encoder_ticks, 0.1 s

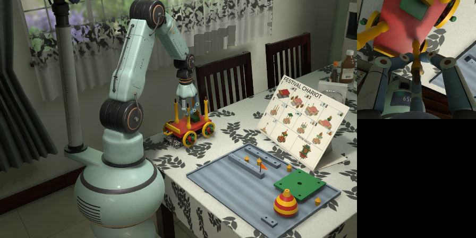R joints -3 21 116 -2 36 111, 422 21 167, 0 -2 -100, -27 -96 1, 10, tips 0 -13 146, 12 7 146, -11 6 147. Torso joints 286. Base. Camera -853 -871 961, 71 53 -47, 57 -82 -6
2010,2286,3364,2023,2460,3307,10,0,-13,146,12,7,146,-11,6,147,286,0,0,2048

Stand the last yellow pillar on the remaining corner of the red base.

2010,2291,3366,2023,2453,3307,0,0,-8,143,5,2,143,-4,2,143,286,0,0,2048
